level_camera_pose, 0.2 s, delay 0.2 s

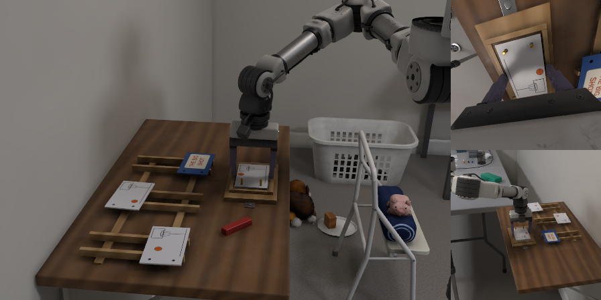R 73 570 1207, 0 100 0, -99 0 11, 81. Base. Camera 604, 1 39 92, 100 -1 0
R518643552500600500401500511081 B500500500

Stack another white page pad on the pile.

R518641551500600500401500511091
